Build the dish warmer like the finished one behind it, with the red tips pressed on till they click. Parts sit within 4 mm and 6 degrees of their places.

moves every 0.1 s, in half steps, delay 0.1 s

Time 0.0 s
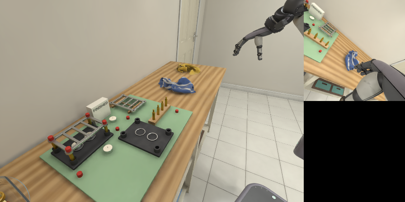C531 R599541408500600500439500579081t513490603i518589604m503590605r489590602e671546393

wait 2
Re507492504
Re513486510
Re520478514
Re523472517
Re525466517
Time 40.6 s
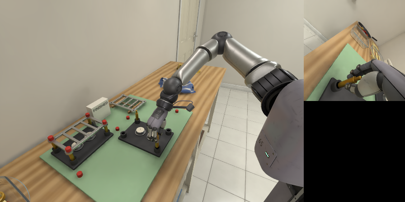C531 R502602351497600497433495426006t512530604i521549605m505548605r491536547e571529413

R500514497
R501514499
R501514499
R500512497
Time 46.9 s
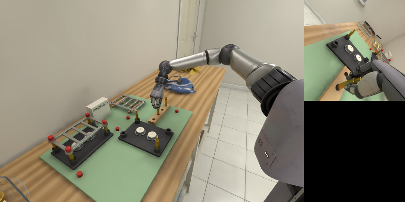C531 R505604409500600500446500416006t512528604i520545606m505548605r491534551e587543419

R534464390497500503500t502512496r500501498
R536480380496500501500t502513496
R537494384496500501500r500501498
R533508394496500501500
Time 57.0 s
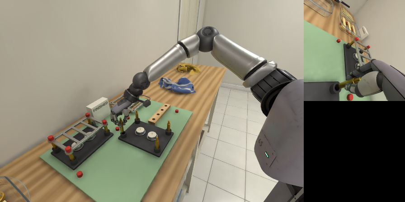C531 R465600371497600498405496469005t512529605i521545606m504548605r491536547e551523399

hold
hold
R501500499501500499500
R501502499499500493500
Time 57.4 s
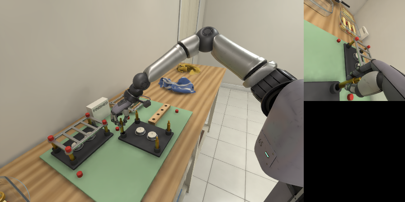C531 R465600371496600498405496469005t512529605i521545606m504548605r491536547e551523399

R501506499499500490500
R501508499
R501512499
R501512496
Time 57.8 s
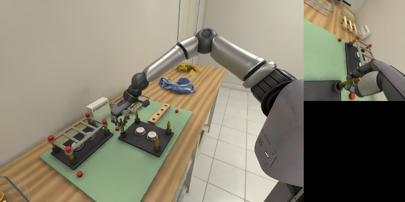C531 R465601372500600498405499469005t512529605i521545606m504548605r491536547e550525400

R501512496
R501512499
R501512499t503514495i497491496
R501512499
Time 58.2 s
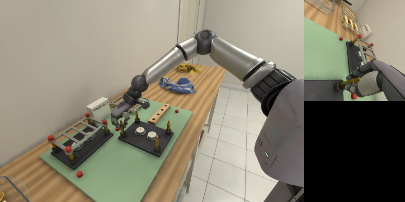C531 R465604371501600497405500469005t512529605i521545606m504548605r491536547e549526399

R500512497
R500514497
R501514499
R503510497
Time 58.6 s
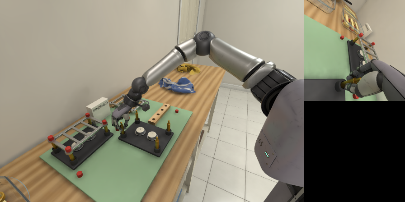C531 R465606371501600497405500469005t512529605i520545606m504548605r491536547e549527399

hold
hold
hold
R499500499t503512496i498492497m500495498
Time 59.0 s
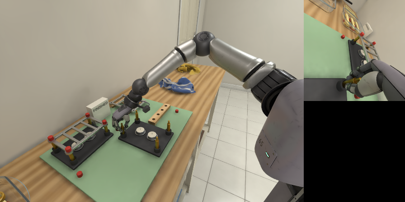C531 R465607371501600497405500469005t512529605i520545606m504548605r491536547e548527399

R500498497t501505499i499497499m500498499
Rt500499500i500501500m500501500
R501494499
R501470499t500499500i500502500m500502500e510494504
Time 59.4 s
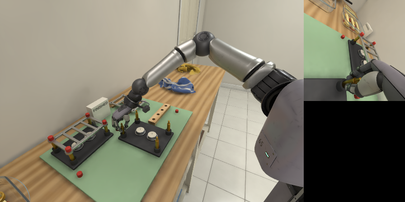C531 R465607371501600497405500469007t512528605i520546606m504549605r491536547e548527399

R500442500500502500500t500498500i500503500m500503500e520482506
R500406503500508500500t500494500i500509500m500506500r500500501e528464503
R500386514501516499500t501491500i500511500m500509500r500499504e533452499
R497390545501524499500t501494500m501506500r500499504
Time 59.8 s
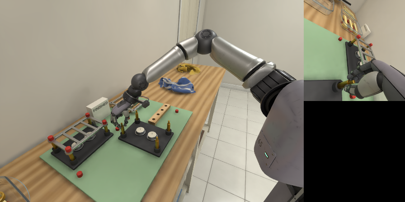C531 R465600372501600497405500470013t512525605i520550606m504553605r491536547e551524399

R494412579501532499500r500499505
R490454612501540499500r500499504
R489490629503544500500t500501500r500499504
R488522636503546500500
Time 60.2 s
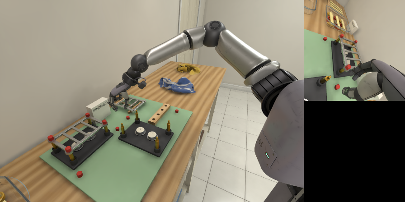C531 R464584383501600498401501486027t512519605i520559606m505558605r491534553e556518400

R488536636503546500500
R488546633503548500500e482532507
R488548633503548500500
R489550631503548500500
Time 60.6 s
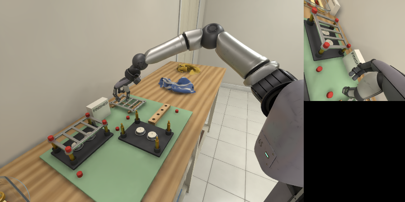C531 R462589406501600498401501513026t512520605i520559606m505558605r491534555e555521401

R489550631503544500500
R489548623503540500500
R491548613503534500500
R494544590501528501500
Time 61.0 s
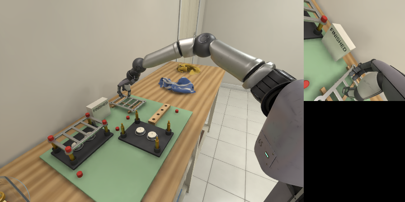C531 R460597426501600499407501536026t512520605i520559606m505558605r491534555e550530402

R494540568501520501500
R496526538501512501500
hold
hold
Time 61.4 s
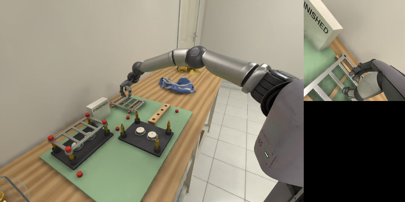C531 R459605442501600499414501551026t512520605i520559606m505558605r491534555e545541401

hold
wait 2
R503498497
R503496497
hold
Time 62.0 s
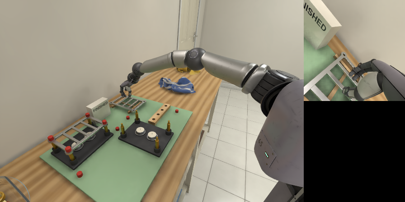C531 R459606442501600499414501552026t512520605i520559606m505558605r491534555e544542400

R503496497
hold
hold
R503512497
R503526497501500501500
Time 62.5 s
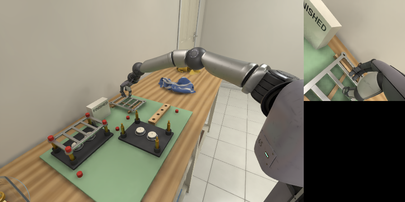C531 R459606442501600499414501552026t512520605i520559606m505558605r491534555e545541401

R503542497
R501546499
R501542499
R501532499t500506500i500494500m500496500
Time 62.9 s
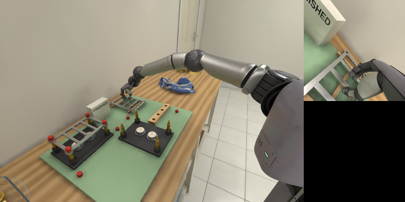C531 R459611442500600500414500552026t512520605i520559606m505558605r491534555e544544400

R503520497t500507500i500493500m500495500
R503510497i500493500m500495500
Rt500506500i500493500m500495500
Rt500506500i500493500m500495500
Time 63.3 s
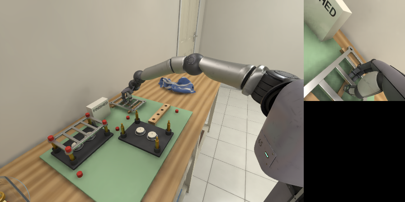C531 R459616442500600500414500552016t513525605i520553606m505555605r491534555e543547400

R500498497t500506500i500493500m500495500
Rt500502499i499497499m500495500
hold
Rt501508498i499493498m500498499
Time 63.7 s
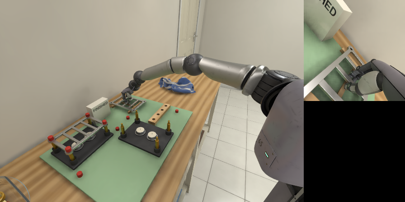C531 R459616443500600500414500552007t512529606i521548607m505549606r491534555e543547400

Rt501513496i499491497m500497497r500500498
Rt501515495m499496497
Ri498491497r500500497
Rt501513496
R503484497r500500498
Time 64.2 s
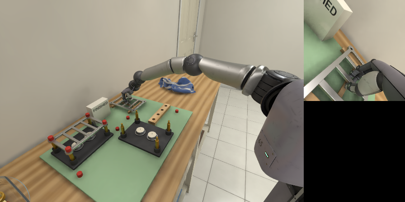C531 R459617442500600500414500552005t512530605i521548606m505548605r491534553e543547400

R501460496
R504430493r500500498
R509400483e527430510
R517386463t503514496r500500498e538412513
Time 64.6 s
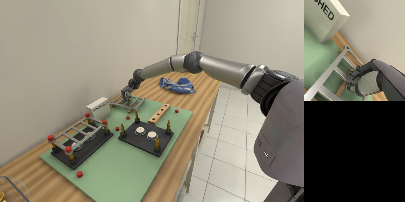C531 R459612442500600500414500552005t511530605i521546606m505549605r491534551e544544400

R526386444500498500500e547396504
R536402420r500501498e551390495
R546424401e550388482
R551448387e545394469
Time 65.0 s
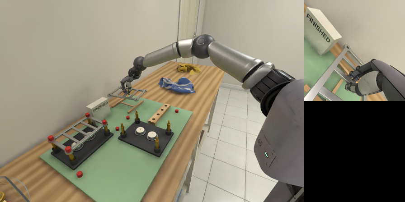C531 R463595435500600500414500551005t511530605i521546606m505549605r491534549e551527401

R557468381501498499500e537400455
R559484377t504514495r500501499e526410441
R559492377e517416429
R557496376e510422417
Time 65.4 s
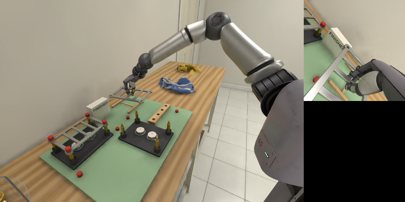C531 R471588416500600501413500550005t511530605i521546606m505549605r491535548e557510394

R557496376e505426402
R559500377e502434388
R559502377500498500500e501444378
R557508384e499458380
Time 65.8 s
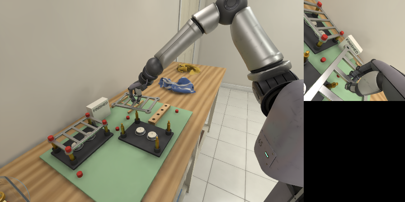C531 R480588395500600501413499550005t512530605i521547606m505549605r491535547e558497378

R551516396
R541526417
R530536442
R517532466
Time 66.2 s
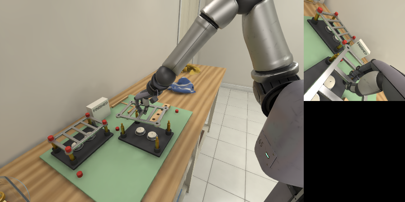C531 R488591377500600502413499549005t512530605i521547606m505549605r491535547e558491360

R507520484
hold
hold
hold
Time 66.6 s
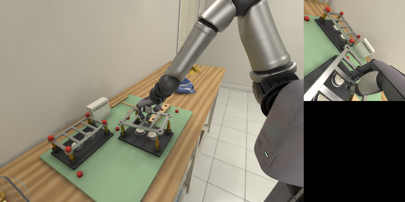C531 R490595373500600501413500549005t512530605i521547606m505549605r491535547e557492363

hold
R501498499
hold
R501500499499508501500
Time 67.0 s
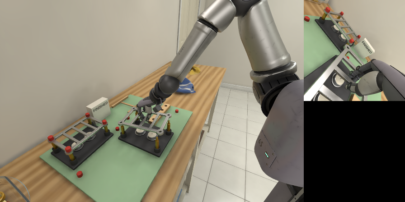C531 R490595373500600501413500549005t512530605i521547606m505549605r491535547e557492363

R501502499501522504500
R503506500501526504500
R501510499501520504500
R503512497t504514496i497491497m500494498r500501499
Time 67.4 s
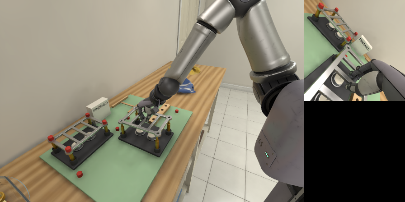C531 R490596373498600501418498558005t512530605i521547606m505549605r491535547e555493363

R500512497
R501512499
R501512499
R501510499
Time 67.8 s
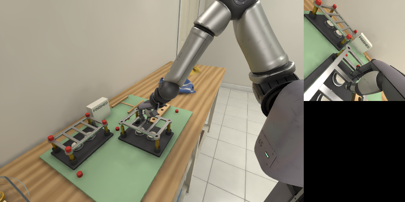C531 R490599373497600501420497560005t512530605i521547607m505549606r491536546e553494364

R501510499
R503510497
R501512496
R501510496
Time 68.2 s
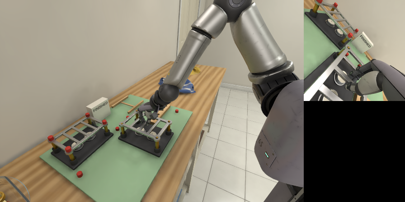C531 R490601373497600501420497560005t512530605i521547607m505549606r491536546e552496365

hold
hold
R501500499
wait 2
Rt502508497i499495498m500497498
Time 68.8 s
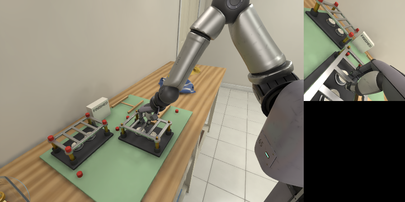C531 R490602373497600501420497560005t512530605i520547607m505549606r491536546e551497366

Rt500501500i500499500m500499500
R501498499t500499500i500501500m500501500
R501494499m500501500
R501474499t500498500i499502500m500502500e516484476
R497452500t501497500i500503500m500504500e527472459
R486426503501498499500t501491499i499512499m500510500r500499503e537464444
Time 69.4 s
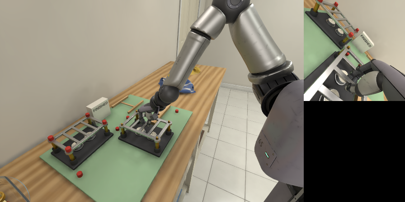C531 R490602373497600501420497560009t512528606i521548607m505551606r491536546e552496366

R469416508t501493499i500510499m500507500r500498505e536470462
R436432518499496499500t500496499i500506499m500503500r500498506
R409462528499494499500r500499505
R392502536r500499504
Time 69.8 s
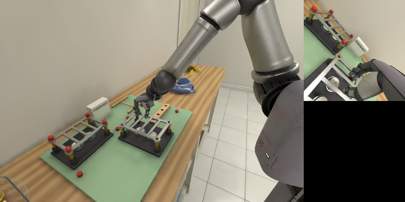C531 R487591374498600502419497559025t513521605i520558606m505558606r491535550e557491359

R387530539500494497500
R392550536500494497500
R401562531500494500500r500500501
R419572526500494500500e432590531
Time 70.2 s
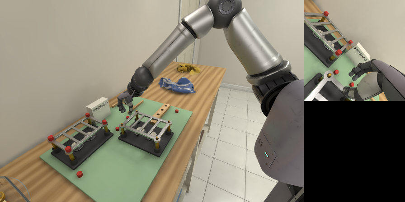C531 R467592381500600500417500556024t513521604i520558606m505558606r491533555e546502369

R438578519e439586518
R460574511500496500500
R477564506
R492540500
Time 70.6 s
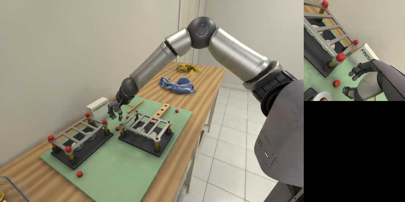C531 R456604386501600500416501554024t513521604i520558606m505558606r491534555e536516373

hold
R501504499
hold
hold
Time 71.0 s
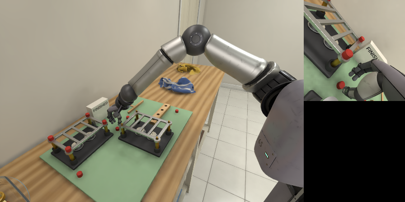C531 R454610386500600500416500554024t513521604i520558606m505558606r491534555e534520373

hold
R501514496
R501530496
R503542497
R503542497t500504500i500495500m500495500
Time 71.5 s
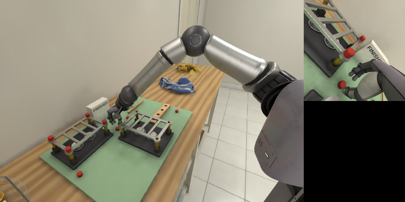C531 R454612386500600500416500554024t513521604i520558606m505558606r491534555e533521372

R501530499t500505500i500494500m500494500
Rt500505500i500494500m500494500
R501504499t500504500i500493500m500494500
Rt500504500i500494500m500494500
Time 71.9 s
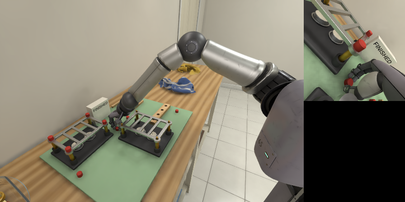C531 R454618386500600500416500554015t513525605i520553606m505552606r491534555e530524370

Rt500501499i499496499m500498499
Rt500506498m500498498
Rt501511497i499497498m500497497r500500498
Rt501512497i499496498m500496498
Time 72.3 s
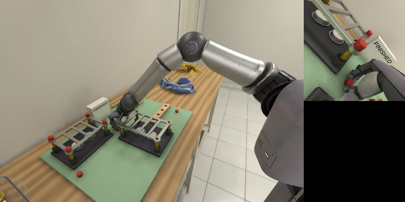C531 R454618386500600500416500554012t512525604i520549606m505550605r491534555e530524370

Rr500500497
Ri499495498m500495498
Rr500500498
Rr500500498
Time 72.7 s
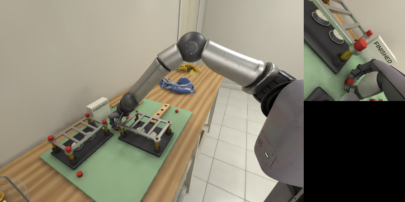C531 R454618386500600500416500554011t512526604i520550605m506550605r491534552e530524370

R501484499500498500500
R503458500500494500500r500500498
R511424503500486500500
R525398509500478500500r500501498e561436555
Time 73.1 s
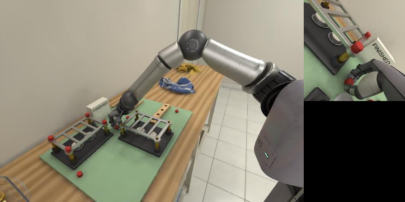C531 R454615386500600500415500552011t512526604i520550605m506550605r491534550e531523371

R548386517500470500500e586426573
R573390529500466500500e607430588
R593410537500464500500i499495499r500501498e620442593
R602434540500466500500e623460590
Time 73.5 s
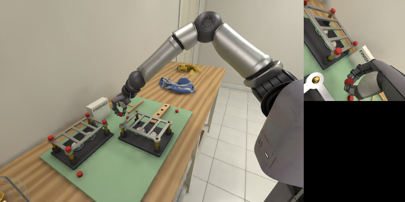C531 R463597390500600500407500537011t512526604i520550605m506550605r491535549e544511381

R590468534500472500500e601480571
R566502524500480500500e563496547
R541522513e530504524
Re510504510
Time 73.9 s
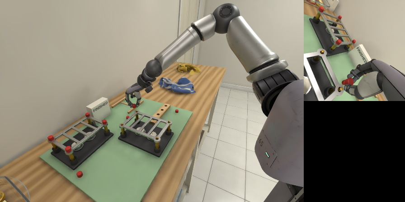C531 R477592395499600500402499522011t512526604i520550606m506550605r491535547e561506393

hold
hold
hold
hold
hold
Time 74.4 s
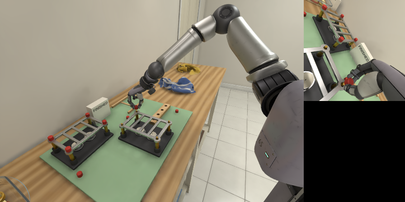C531 R478594396500600500402500521011t512526604i520550606m506550605r491535547e562507394

R500500497
R499500499
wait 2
R501500499
Rt502510497r500501500
hold
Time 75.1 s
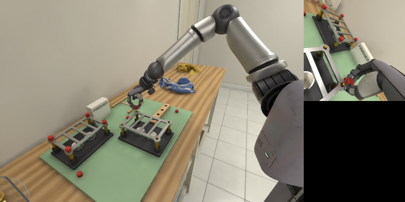C531 R478594396500600500402500521011t512526604i520550606m506550605r491535547e562507394

hold
R500500497
R501504499
R501508499
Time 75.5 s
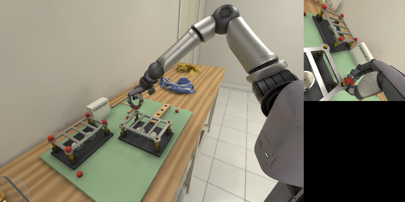C531 R478594396500600500402500521011t513527604i520550606m506550605r491536547e562507394

R503512497
R501512496
R501514496
R500514497
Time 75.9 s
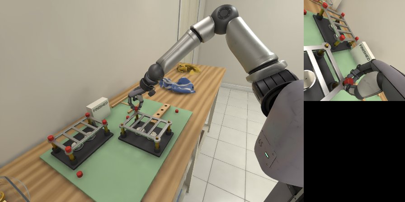C531 R478596396500600500402500522011t513527604i520550606m506550605r491536547e560507393

R501512499
hold
hold
hold
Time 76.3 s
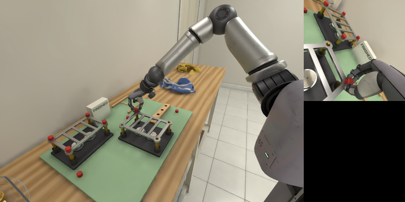C531 R478598396500600500402500521011t513527604i520550606m506550605r491536547e559507392

Rt501509497m499496499
R500498497t500504499i499497499m500498499
R500496497t500499500i500501500m501500500
Rt500498500i500502500m500502500
Rt500497500i500503500m500503500
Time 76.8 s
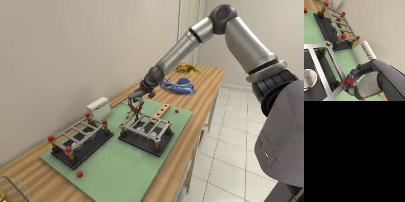C531 R478598396500600500402500521013t513525604i520551606m506551605r491536547e559507392

R500490497t500497500i500504500m500504500
R500482497t500493500i500509500m500509500r500499502
R496476499t500495500r500499504
R489474503r500499504
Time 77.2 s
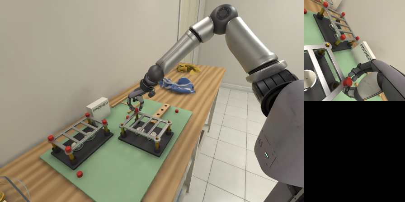C531 R478597396500600500402500521025t513520604i521558606m506557605r491536548e560507393

R476482507r500499505
R463490511r500499504
R467498510r500499504
R477504506
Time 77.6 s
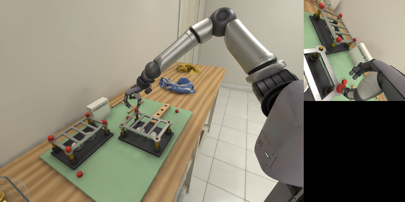C531 R474594397500600500402500521030t513518604i521561606m506561605r491534554e560509395

R492512500499498501500
R500522497
R501526499
R503532500
